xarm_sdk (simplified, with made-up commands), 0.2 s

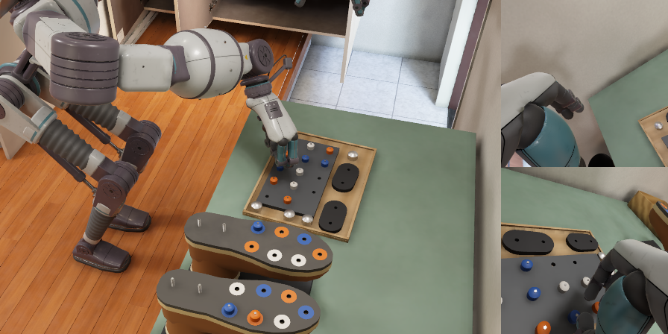R 704 -269 53, 1 0 -100, 65 -76 0, 9, tips 24 38 133, 26 79 136, 9 54 93. L 760 -24 346, 0 0 -100, -100 0 0, 119, tips 22 14 152, 30 -130 154, 6 -130 154. Base. Camera 921 -1332 1052, -19 70 -69, 97 26 0
right.set_servo_cartesian([704.4, -269.0, 53.2, 179.8, -0.4, 40.3])
right.set_gripper_position(64)
right.move_thumb(23.8, 37.5, 133.3)
right.move_index(26.0, 79.4, 135.6)
right.move_middle(8.6, 54.5, 92.7)
left.set_servo_cartesian([760.3, -24.1, 346.1, 179.9, 0.0, -90.0])
left.set_gripper_position(850)
left.move_thumb(21.5, 13.6, 151.9)
left.move_index(29.9, -129.6, 153.6)
left.move_middle(5.8, -130.2, 154.5)
base.move(0.0, 0.0, 0.0)

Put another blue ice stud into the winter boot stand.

right.set_servo_cartesian([704.4, -269.0, 44.2, 179.9, -0.4, 40.3])
right.move_thumb(23.9, 37.5, 133.3)
right.move_index(25.9, 80.0, 135.7)
right.move_middle(8.6, 54.6, 92.4)
left.set_servo_cartesian([760.1, -24.2, 346.0, 179.9, 0.0, -90.0])
base.move(0.1, -0.1, 0.0)
